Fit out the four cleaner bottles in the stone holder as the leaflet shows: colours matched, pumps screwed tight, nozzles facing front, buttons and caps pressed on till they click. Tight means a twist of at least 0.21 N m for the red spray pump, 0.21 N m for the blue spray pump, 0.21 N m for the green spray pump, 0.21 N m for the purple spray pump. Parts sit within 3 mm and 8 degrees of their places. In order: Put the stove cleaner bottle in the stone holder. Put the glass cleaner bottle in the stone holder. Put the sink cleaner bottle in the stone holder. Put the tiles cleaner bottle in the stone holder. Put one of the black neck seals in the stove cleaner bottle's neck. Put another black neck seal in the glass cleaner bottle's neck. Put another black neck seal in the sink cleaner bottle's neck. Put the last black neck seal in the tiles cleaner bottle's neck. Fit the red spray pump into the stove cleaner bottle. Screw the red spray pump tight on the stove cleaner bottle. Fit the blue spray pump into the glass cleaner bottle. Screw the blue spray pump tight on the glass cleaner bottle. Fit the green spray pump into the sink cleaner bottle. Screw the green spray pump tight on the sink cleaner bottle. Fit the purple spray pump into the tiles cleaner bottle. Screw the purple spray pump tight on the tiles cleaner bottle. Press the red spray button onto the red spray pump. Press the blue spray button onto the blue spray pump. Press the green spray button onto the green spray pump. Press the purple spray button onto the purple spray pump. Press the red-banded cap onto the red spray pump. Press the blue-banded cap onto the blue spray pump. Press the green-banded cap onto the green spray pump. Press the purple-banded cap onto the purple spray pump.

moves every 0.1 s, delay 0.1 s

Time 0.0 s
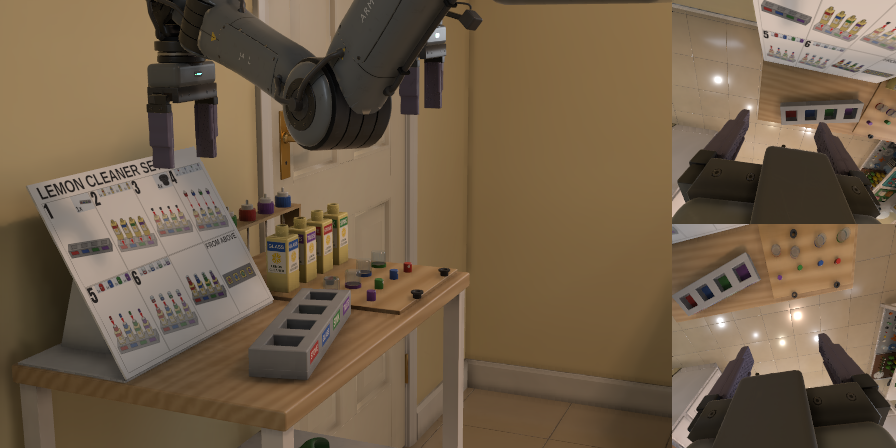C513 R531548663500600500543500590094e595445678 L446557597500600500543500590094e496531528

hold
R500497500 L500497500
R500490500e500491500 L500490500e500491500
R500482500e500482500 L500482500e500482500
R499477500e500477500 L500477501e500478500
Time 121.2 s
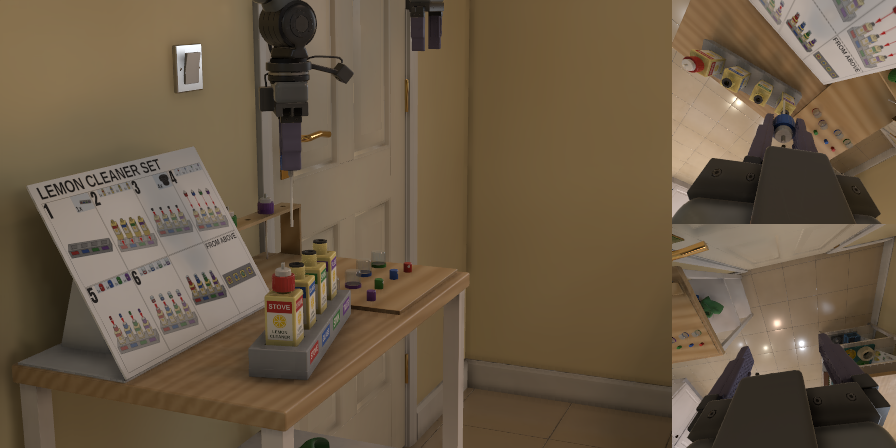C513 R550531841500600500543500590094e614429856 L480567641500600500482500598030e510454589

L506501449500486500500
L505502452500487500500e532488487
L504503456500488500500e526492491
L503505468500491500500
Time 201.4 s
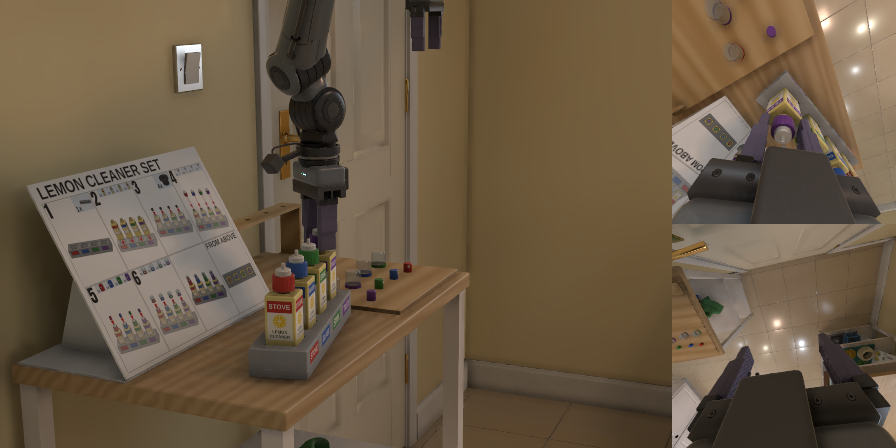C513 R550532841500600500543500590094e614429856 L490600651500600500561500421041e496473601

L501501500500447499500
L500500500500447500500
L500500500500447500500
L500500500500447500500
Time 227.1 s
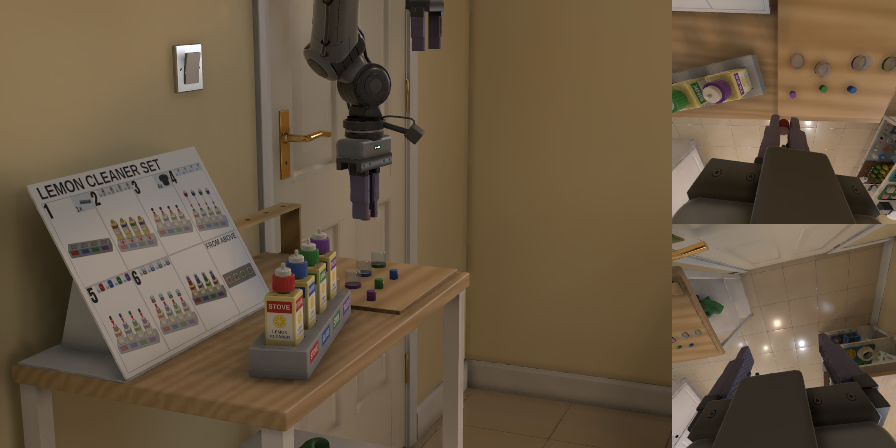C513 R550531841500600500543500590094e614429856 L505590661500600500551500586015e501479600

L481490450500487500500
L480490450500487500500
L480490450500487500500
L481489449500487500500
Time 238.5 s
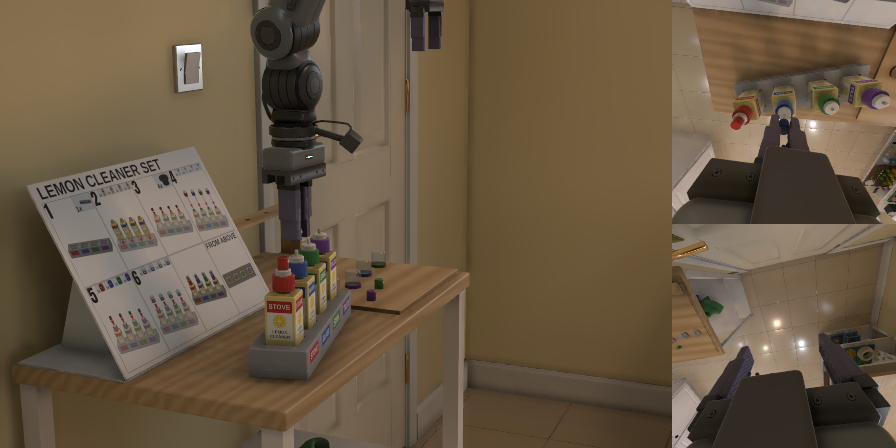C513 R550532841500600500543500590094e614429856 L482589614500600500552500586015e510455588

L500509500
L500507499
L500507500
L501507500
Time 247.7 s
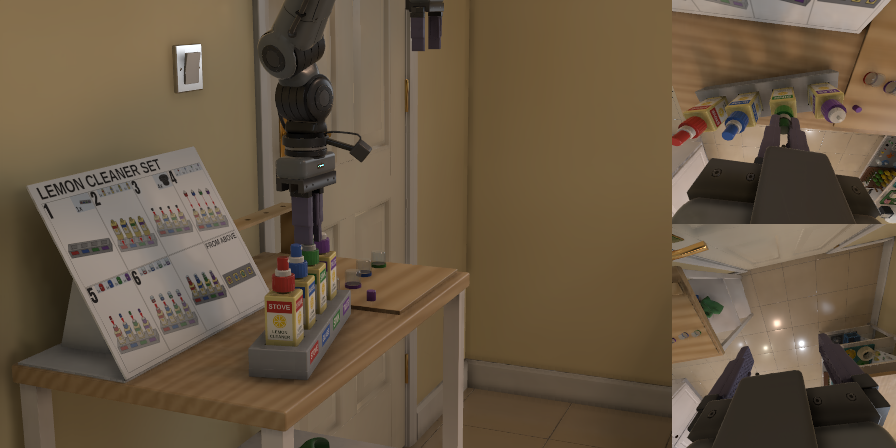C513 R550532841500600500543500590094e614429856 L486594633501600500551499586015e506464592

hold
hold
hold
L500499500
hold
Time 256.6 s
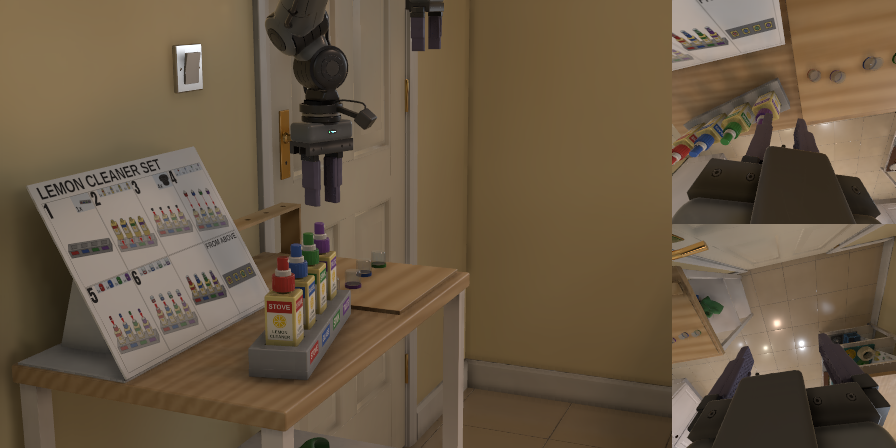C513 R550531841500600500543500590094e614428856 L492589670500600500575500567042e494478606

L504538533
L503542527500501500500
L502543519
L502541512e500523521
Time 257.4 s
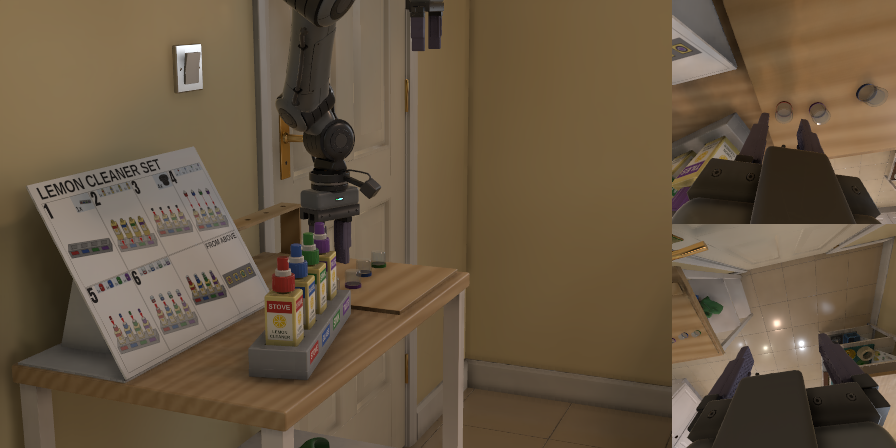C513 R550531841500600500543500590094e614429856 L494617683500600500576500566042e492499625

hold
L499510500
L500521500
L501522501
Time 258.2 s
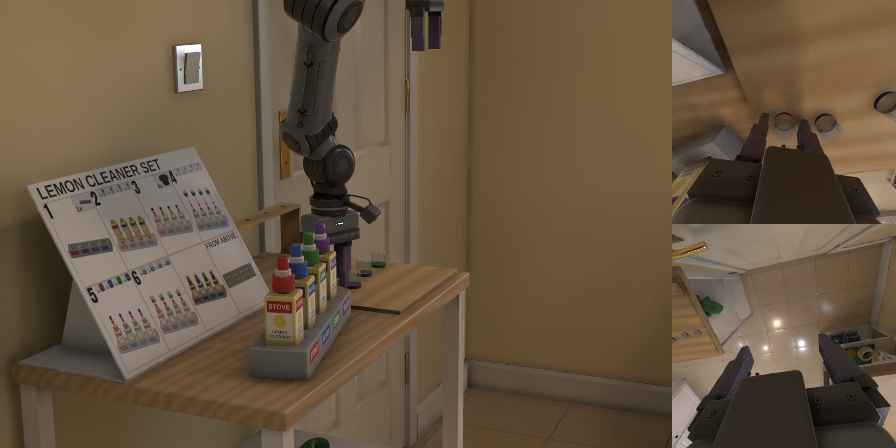C513 R550531841500600500543500590094e614429856 L494627684500600500576500565042e494504628

L500499499500500500477
L500500500
hold
hold
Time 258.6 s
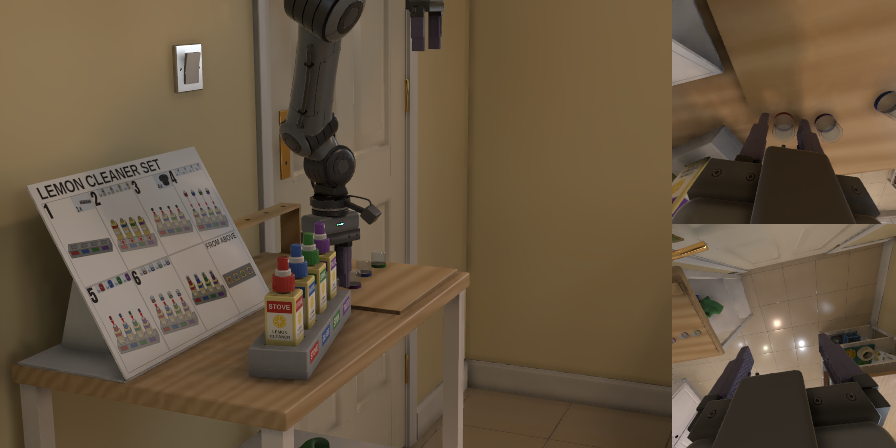C513 R550531841500600500543500590094e614429856 L494627684500600500576500565041e494504628

hold
hold
hold
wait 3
L500489500
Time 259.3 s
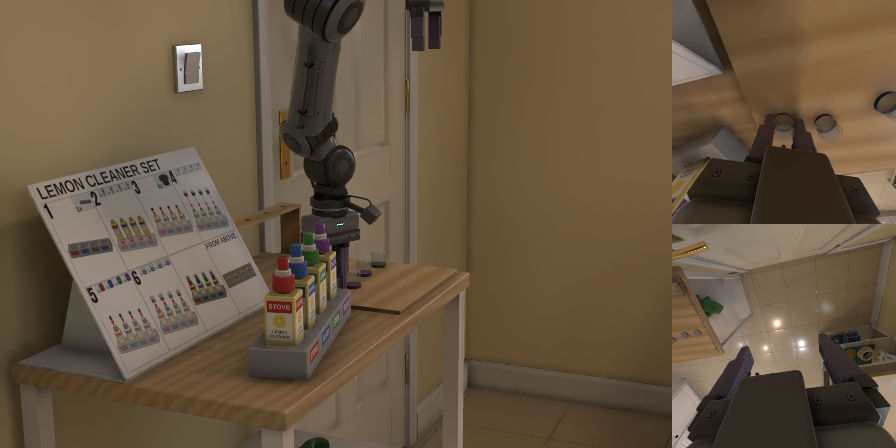C513 R550531841500600500543500590094e614429856 L494627684500600500576500565029e494504628

L500476499
L498465496e494480484
L499457494e494475481
L498453490e496472477
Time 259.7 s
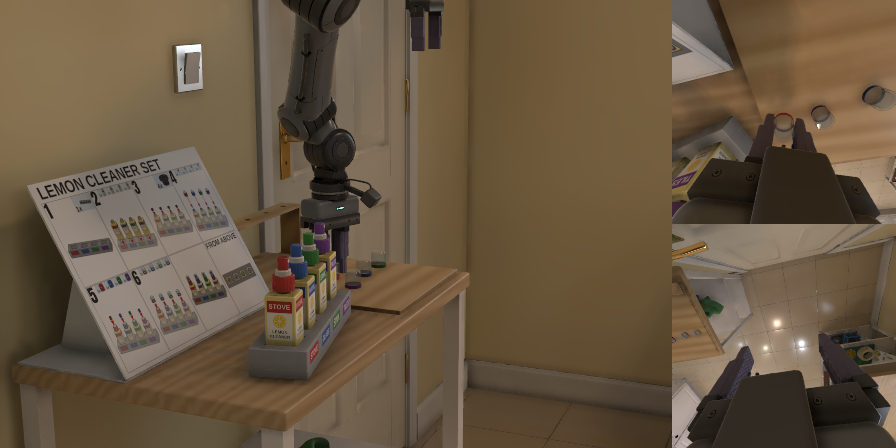C513 R550531841500600500543500590094e614429856 L494612682500600500576500565029e492496622

L498452485
L497454478
L496458472
L494464466
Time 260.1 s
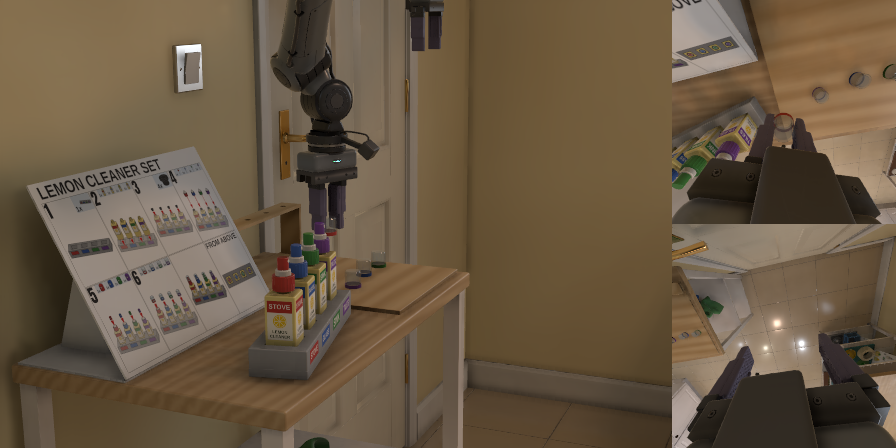C513 R550531841500600500543500590094e614429856 L493594675500600500576500565029e493482609

L493470460
L493477455
L493483452
L492489451
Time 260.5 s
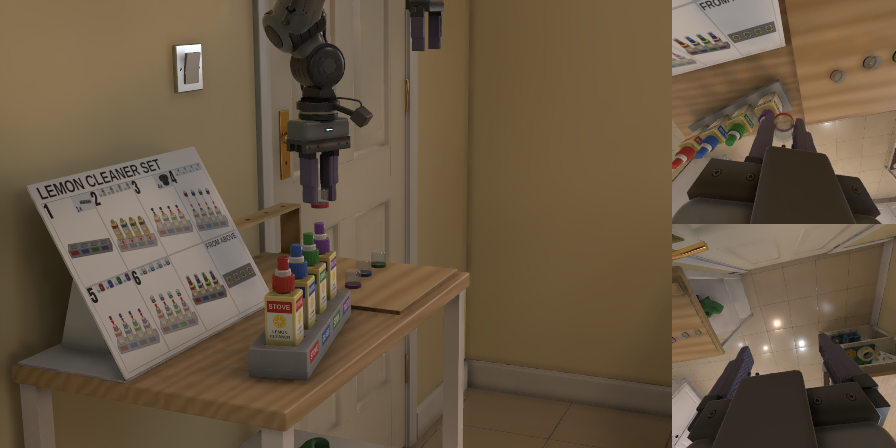C513 R550531841500600500543500590094e614429856 L489582657500600500576500565029e501466595

L492493450
L492496449
L492499449
L492500449
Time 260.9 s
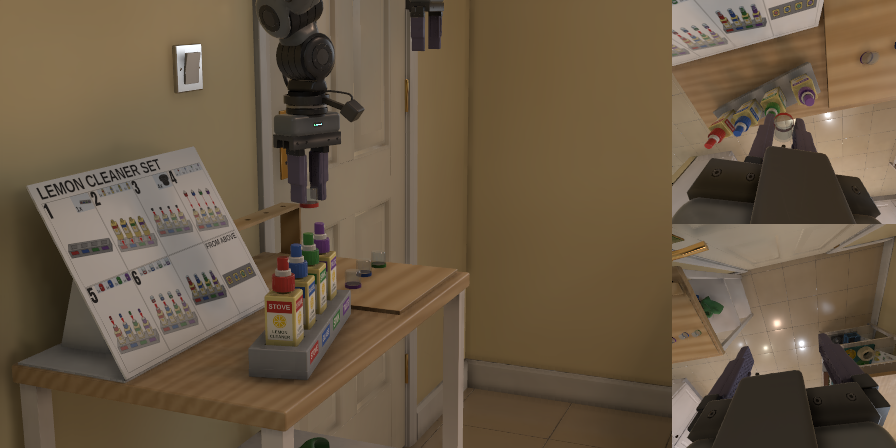C513 R550531841500600500543500590094e614429856 L485579632500600500576500565029e510454588

L492499448
L492500448
L492501450
L492503453
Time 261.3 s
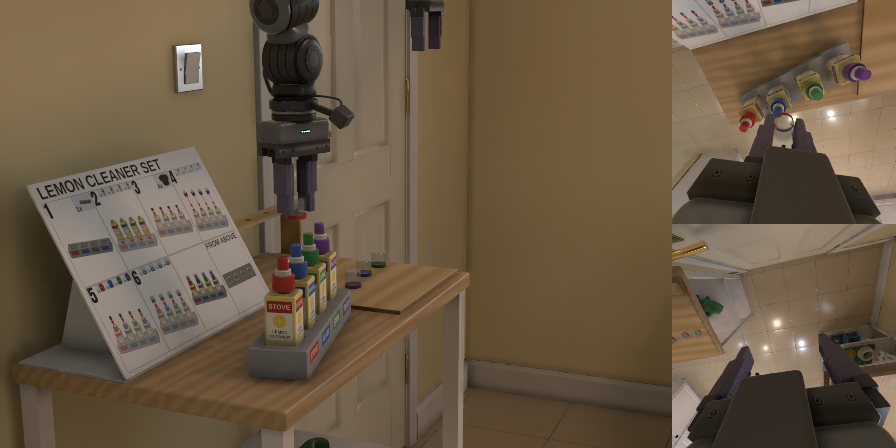C513 R550531841500600500543500590094e614429856 L481579612500600500576500565029e515447586

L493506458
L495510470
L498512483
L499508494
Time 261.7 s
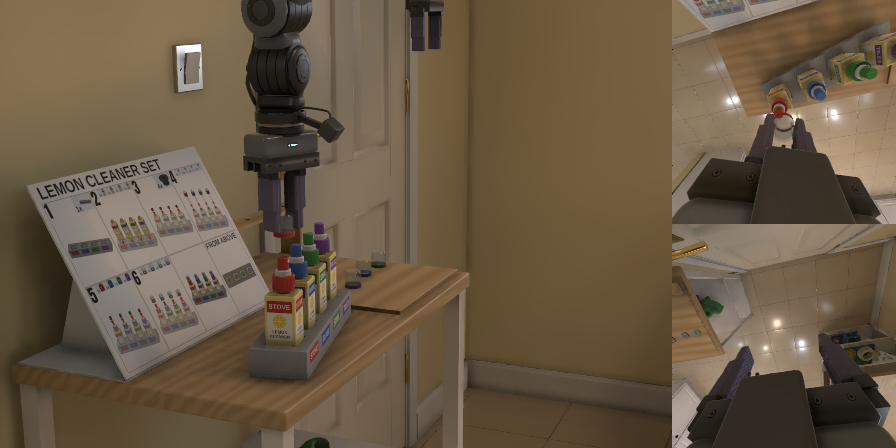C513 R550531841500600500543500590094e614429856 L478583596500600500576500565029e515448586

hold
hold
hold
L500507500
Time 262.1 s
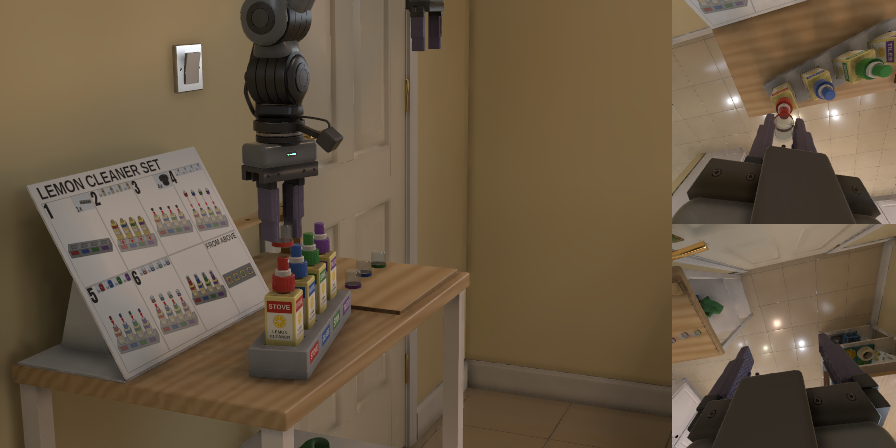C513 R550531841500600500543500590094e614429856 L478584596500600500576500565029e514449586

L500514500
L501517501
L500515500
L500512500
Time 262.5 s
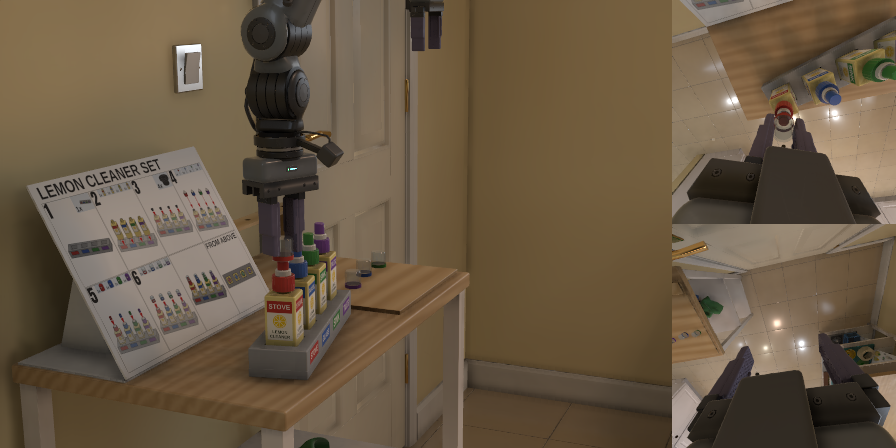C513 R550531841500600500543500590094e614429856 L478591595500600500576500565029e512454587

L500508500
L500507501
L500507500
L500506500
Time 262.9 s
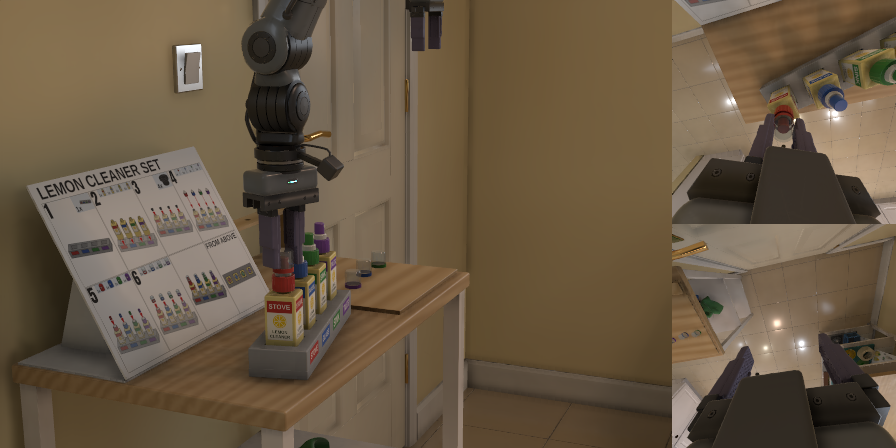C513 R550531841500600500543500590094e614429856 L478594596500600500576500565029e511456588

L500505500
L500505500
hold
L501503500
L501502500500501500512
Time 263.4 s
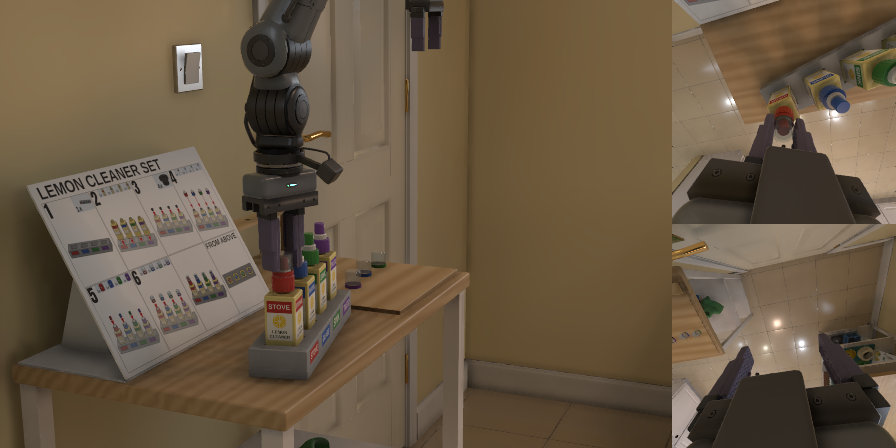C513 R550532841500600500543500590094e614429856 L478594596500600500576500565029e510457588

L501501500
hold
hold
hold
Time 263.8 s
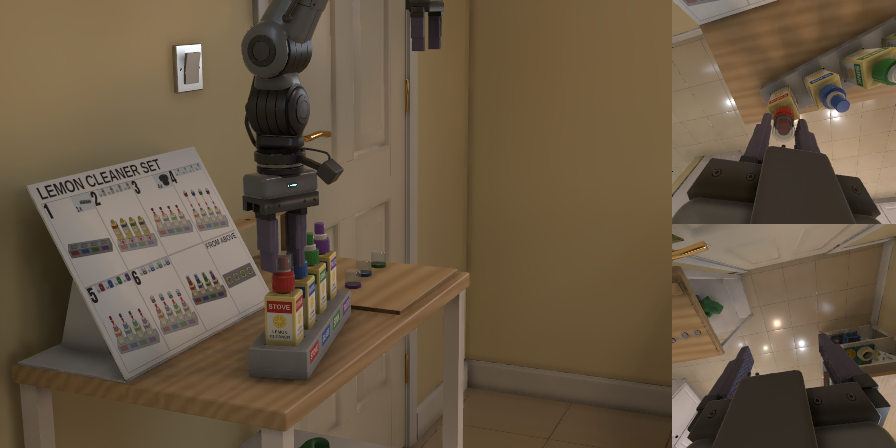C513 R550531841500600500543500590094e614429856 L478594595500600500576500565041e510457588

hold
L500488500
L500475501
L500462505e517473491
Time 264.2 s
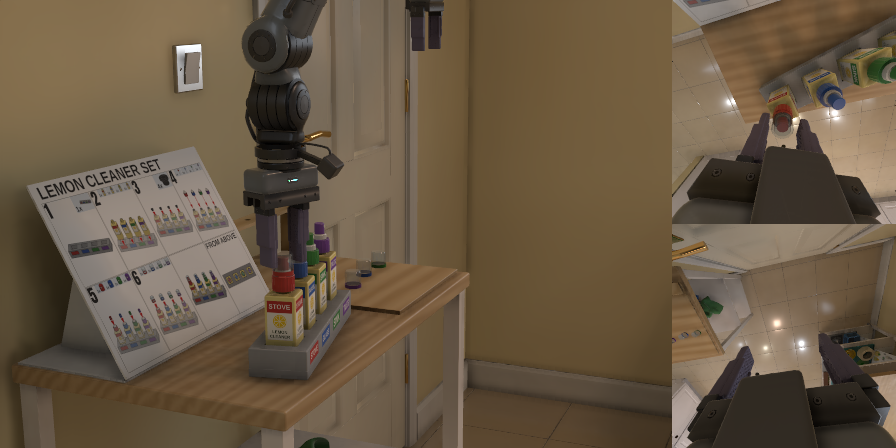C513 R550531841500600500543500590094e614429856 L478587596500600500576500565041e512453587

L503457514e520472492
L507463528e517478494
L510475542500500500500e510488497
L512489551
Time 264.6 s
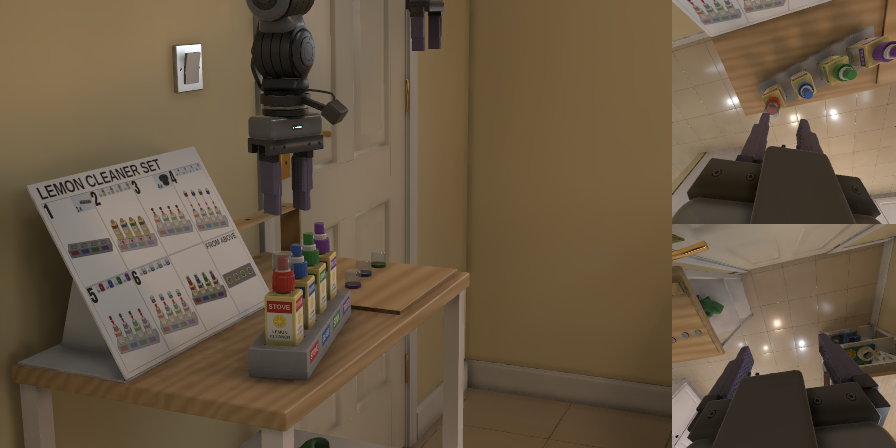C513 R550532841500600500543500590094e614428856 L481573607500600500576500565041e519443584

L513499552
L512507553
L512512553
L512514553
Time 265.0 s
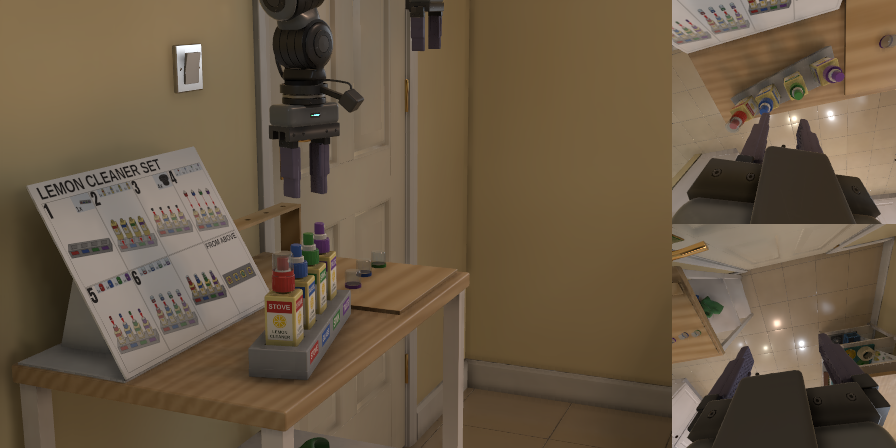C513 R550531841500600500543500590094e614429856 L487575630500600500576500565041e513450587

L512514552
L512515551
L513515551
L512515552e473537527
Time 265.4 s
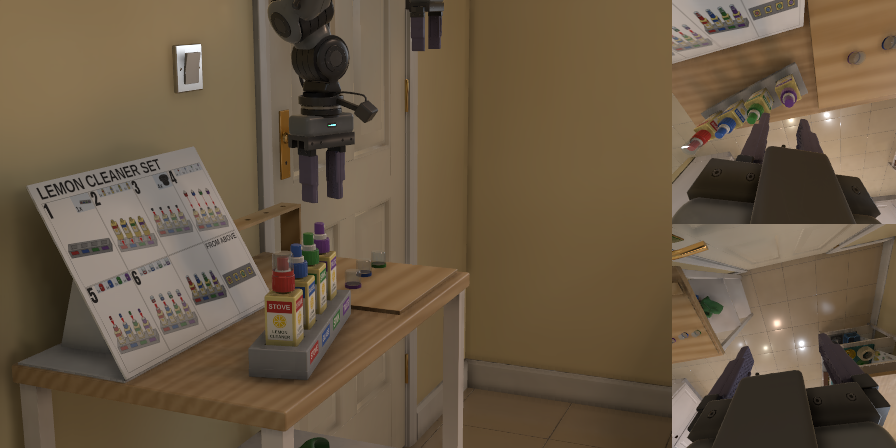C513 R550531841500600500543500590094e614429856 L493582653500600500576500565041e503466594

L512515552
L511515552
L513515551
L513514551
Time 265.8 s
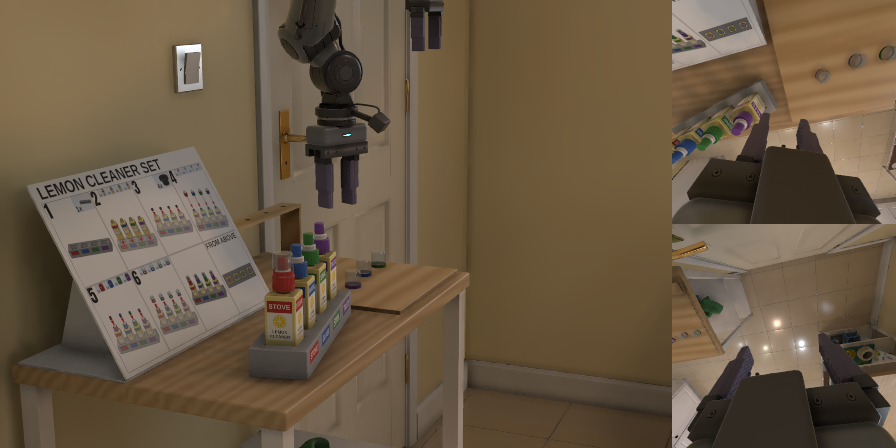C513 R550532841500600500543500590094e614428856 L500589678500600500576500565041e493483610

L512515551e483535546
L512517551e486533549
L511519550e491531549
L511524547e497530547
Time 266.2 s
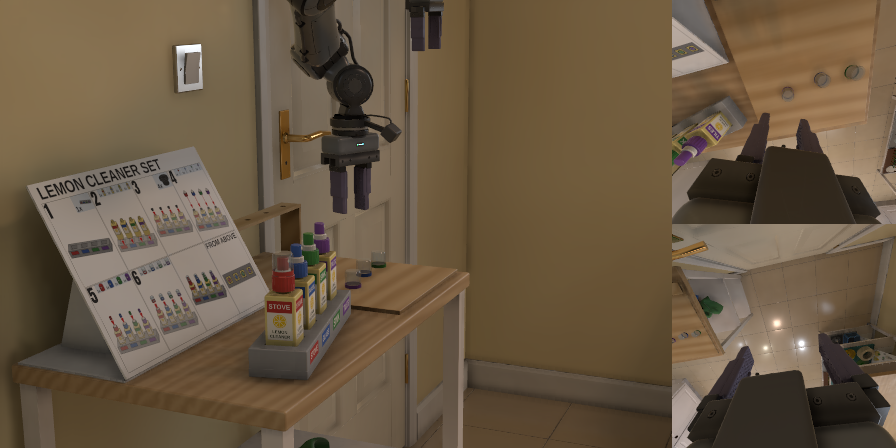C513 R550531841500600500543500590094e614428856 L505596698500600500576500565041e487498631

L510530543e502528544
L509535534e506524537
L507537525e509520529
L503532513e508514518
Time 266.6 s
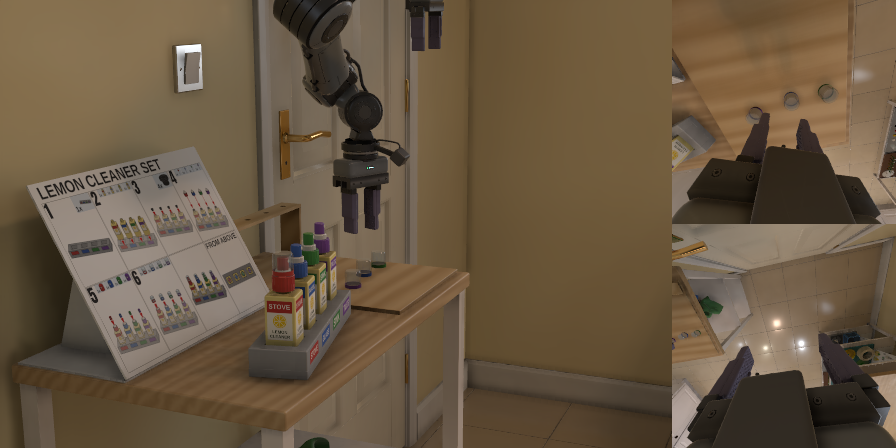C513 R550531841500600500543500590094e614429856 L509613714500600500576500565041e490509648

L501523505
L500511501
L500503500
hold
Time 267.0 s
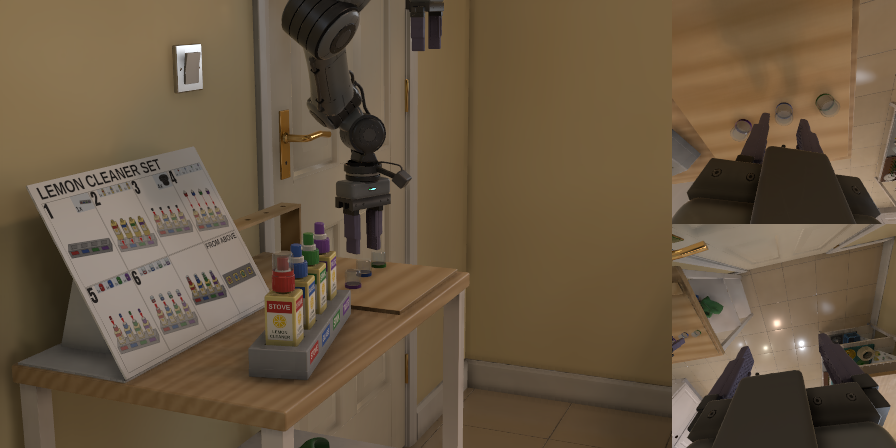C513 R550531841500600500543500590094e614429856 L509617715500600500576500565041e492511650

hold
L500511500
L499521501
L500522501
L500516500
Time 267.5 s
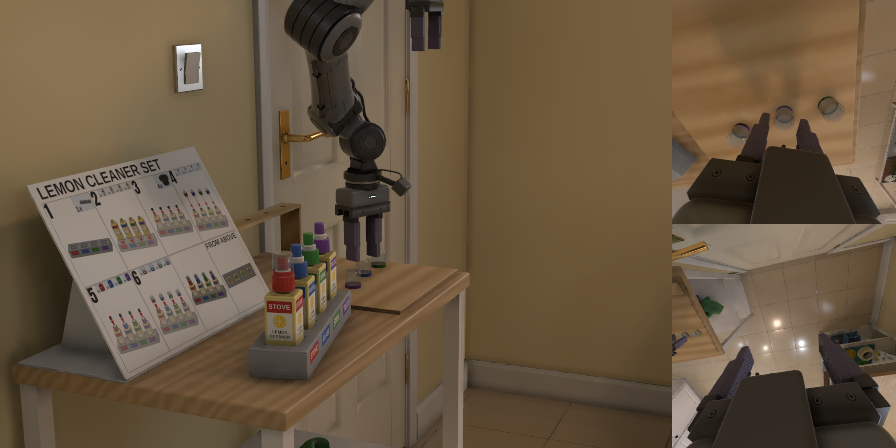C513 R550531841500600500544500590094e614429856 L509624715500600500576500565041e494513652

L500509499
hold
hold
L500500500500500500478
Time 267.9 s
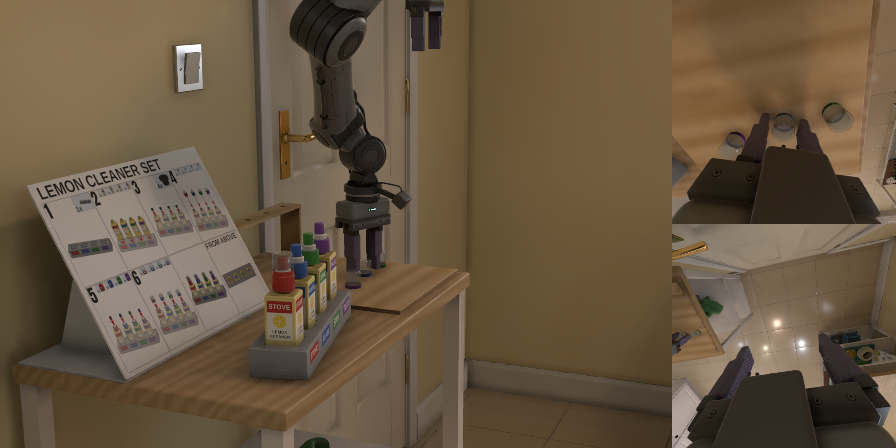C513 R550531841500600500543500590094e614429856 L509627715500600500576500565041e495514653

hold
hold
hold
hold
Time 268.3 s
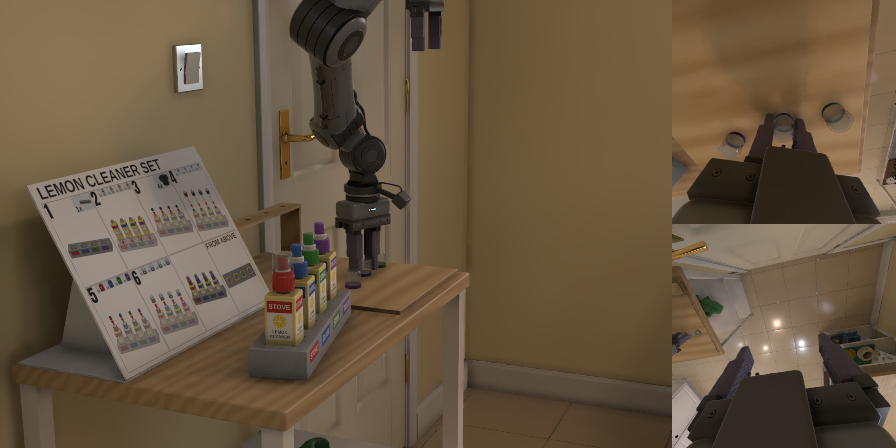C513 R550531841500600500543500590094e614429856 L509627715500600500576500565029e495514653

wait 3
L500488499
L499475496e492490489
L496465488e489484481
L495459480e489480473
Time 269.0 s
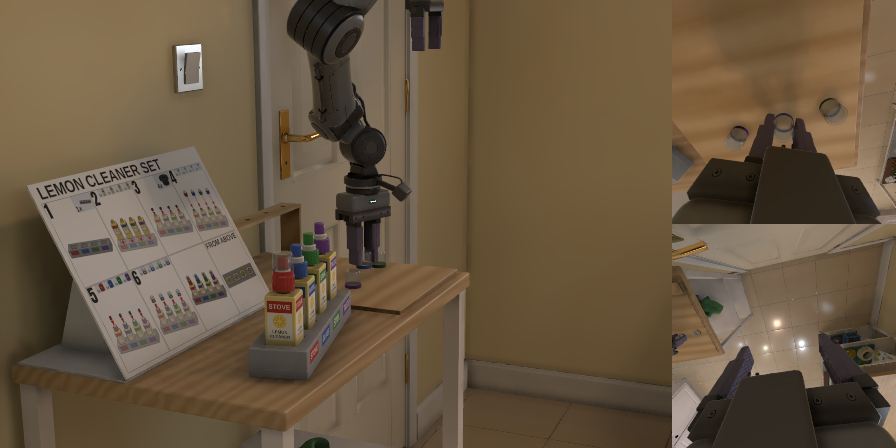C513 R550531841500600500543500590094e614429856 L509619714500600500576500565029e492510648

L493459471e490477466
L491462464e493474461
L490466459e497472458
L489470456e501469456
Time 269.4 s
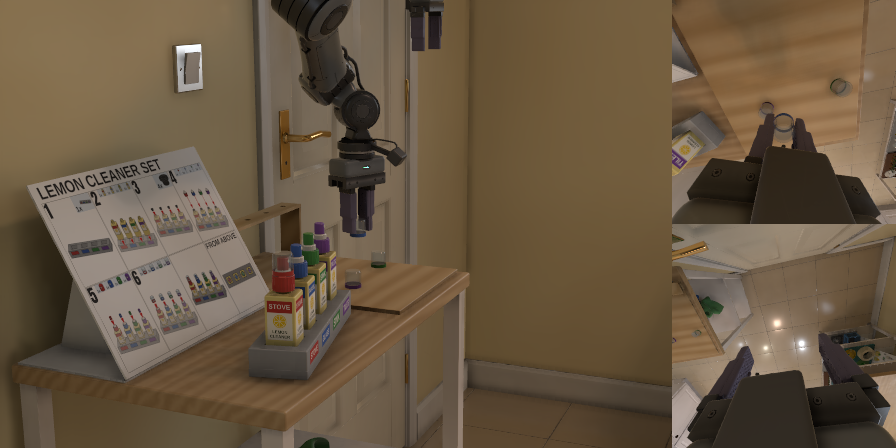C513 R550531841500600500543500590094e614429856 L505602700500600500576500565029e488499631

L488474453e505467455
L488477452e510465455
L489480451e514464457
L488481451
